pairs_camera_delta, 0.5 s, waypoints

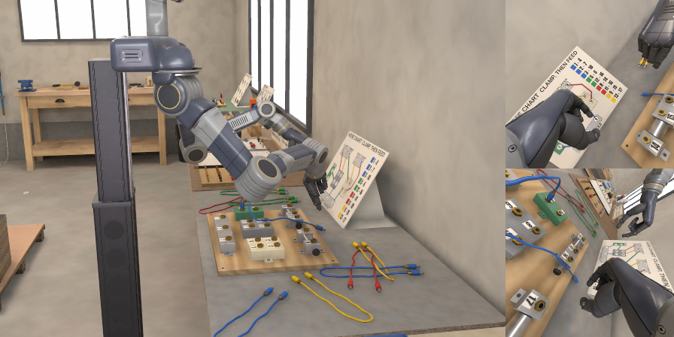R 206 114 1793, 29 91 30, -14 -27 95, 13, tips 15 27 125, 15 66 125, 6 44 74, -10 40 66, -21 39 60. L 183 -16 2018, 14 97 21, -95 7 31, 14, tips 15 -27 124, 15 -67 126, 6 -44 74, -10 -41 66, -21 -39 59. Base. Camera 1524, -1 -97 -25

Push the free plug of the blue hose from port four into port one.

R: position x=+9 y=+34 z=+78 rotation rx=-1.0 ry=-6.5 rz=-5.4 grip=+1 thumb thumb_x=+0 thumb_y=+0 thumb_z=+0 index index_x=+0 index_y=+1 index_z=+0 middle middle_x=+0 middle_y=+0 middle_z=+0 ring ring_x=+0 ring_y=+0 ring_z=+0 little little_x=+1 little_y=+0 little_z=+0 | L: position x=+0 y=+0 z=+1 grip=+1 thumb thumb_x=+0 thumb_y=+0 thumb_z=+0 index index_x=+0 index_y=+0 index_z=+0 middle middle_x=+0 middle_y=+0 middle_z=+0 ring ring_x=+0 ring_y=+0 ring_z=+0 little little_x=+0 little_y=+0 little_z=+0 | base forward=+0 left=+0 turn_left=+0.0
